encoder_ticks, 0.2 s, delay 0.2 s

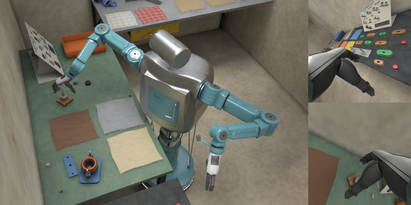R joints 76 106 -83 119 51 -67 82, 345 -584 184, 0 0 -100, 55 -84 0, 96, tips 15 -13 123, 21 106 124, 4 107 125. L joints 119 93 -101 131 64 -85 65, 400 430 282, 0 0 -100, -88 -47 0, 96, tips 15 12 123, 21 -106 124, 4 -106 125. Torso joints 344. Base. Camera 1127 581 1512, -57 -37 -73, -57 82 3
2908,3254,1102,3397,2629,1287,2983,96,15,-13,123,21,106,124,4,107,125,3403,3105,902,3536,2773,1086,2789,96,15,12,123,21,-106,124,4,-106,125,344,0,0,2048

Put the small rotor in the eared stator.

2888,3337,1084,3322,2678,1403,2875,95,15,-13,123,21,106,124,4,107,125,3403,3104,902,3536,2773,1085,2789,96,15,12,123,21,-106,124,4,-106,125,344,0,0,2048
